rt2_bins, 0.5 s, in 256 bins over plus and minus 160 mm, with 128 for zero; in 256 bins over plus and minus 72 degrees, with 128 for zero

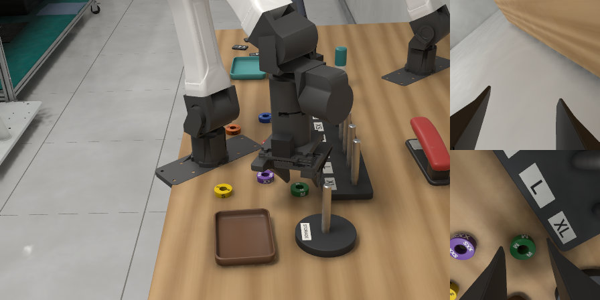R 247 -245 24, 6 0 -100, 87 49 5, 48. L 354 243 113, 88 -44 -19, 23 72 -66, 75. Camera 844 -809 549, -71 50 -50, 60 80 -6

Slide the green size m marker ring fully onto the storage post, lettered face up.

0 127 125 122 128 128 128 122 128 128 128 128 128 128 0
